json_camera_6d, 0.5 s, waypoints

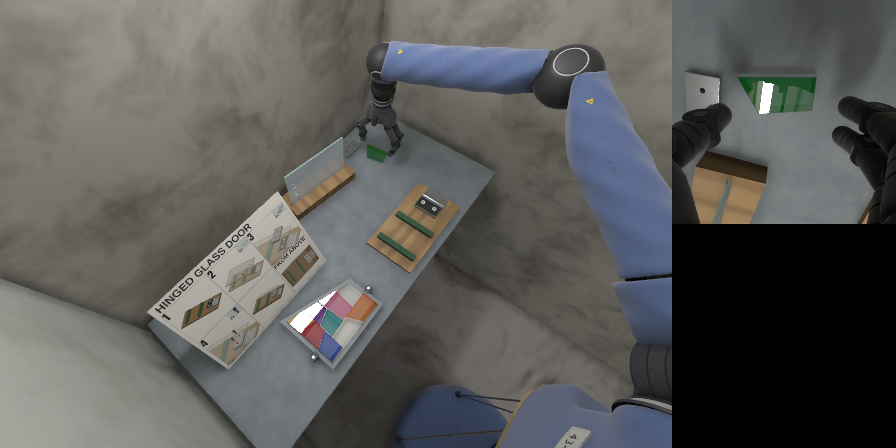R 152 -296 1193, 4 49 87, 84 46 -30, 96, tips 0 -60 177, 15 59 178, -15 59 178. Base. Camera 990, -4 -48 -88
{"arm": {"position": [0.152, -0.296, 1.193], "rotation": [0.544, -0.740, 0.396, 0.838, 0.457, -0.297], "gripper": 0.096, "thumb": [0.000, -0.060, 0.177], "index": [0.015, 0.059, 0.178], "middle": [-0.015, 0.059, 0.178]}, "base": [0.000, 0.000, 0.000]}

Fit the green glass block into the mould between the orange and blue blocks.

{"arm": {"position": [0.155, -0.296, 1.223], "rotation": [0.544, -0.742, 0.391, 0.838, 0.454, -0.303], "gripper": 0.097, "thumb": [0.000, -0.060, 0.177], "index": [0.015, 0.060, 0.178], "middle": [-0.015, 0.059, 0.178]}, "base": [0.000, 0.000, 0.001]}
